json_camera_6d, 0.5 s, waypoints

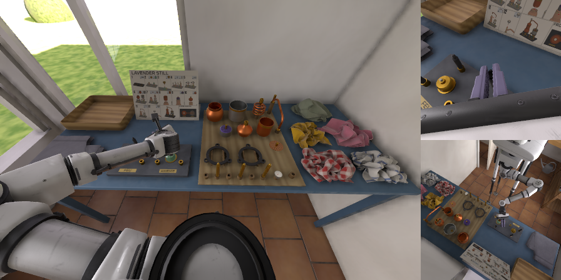R -254 -34 662, -52 -20 83, 75 -58 33, 9. Base. Camera 609, 0 -68 -74
{"arm": {"position": [-0.254, -0.034, 0.662], "rotation": [-0.415, -0.794, -0.445, 0.748, -0.576, 0.331], "gripper": 0.009}, "base": [0.000, 0.000, 0.000]}

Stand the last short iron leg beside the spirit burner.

{"arm": {"position": [-0.316, 0.019, 0.611], "rotation": [-0.123, -0.791, -0.599, 0.868, -0.378, 0.322], "gripper": 0.000}, "base": [0.000, 0.000, 0.000]}
